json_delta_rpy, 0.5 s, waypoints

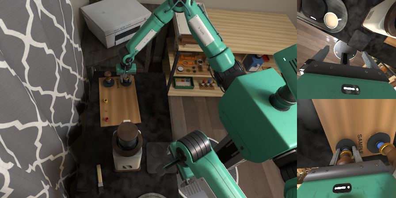R 491 -551 38, 1 0 -100, 98 -21 1, 38. L 494 73 291, 0 0 -100, 0 -100 0, 110. Camera 717 192 1000, -27 -49 -83, -93 35 10

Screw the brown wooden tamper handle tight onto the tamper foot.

{"right": {"position": {"x": -0.2, "y": 0.2, "z": -14.7}, "rotation": {"roll": -0.2, "pitch": 0.3, "yaw": -14.7}, "grip": 0.26}, "left": {"position": {"x": 1.8, "y": -0.9, "z": -0.7}, "rotation": {"roll": 0.1, "pitch": 0.1, "yaw": 0.0}}}
